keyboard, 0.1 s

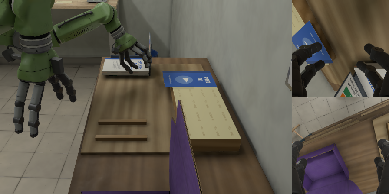R -214 378 579, 0 100 0, 34 0 94, 126, tips 18 -74 147, 18 74 147, -18 74 147, -18 -74 147. L -14 532 1173, 56 83 -9, -72 53 44, 73, tips 19 49 147, 18 -40 147, -18 -38 147, -18 40 147. Base. Camera 644, 1 50 86, 100 -2 0

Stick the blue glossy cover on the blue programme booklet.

L> d11 f2 s5 k2 q4 l2 x19 thumb 0 -4 0 index 0 3 0 middle 0 4 0 ring 0 -3 0
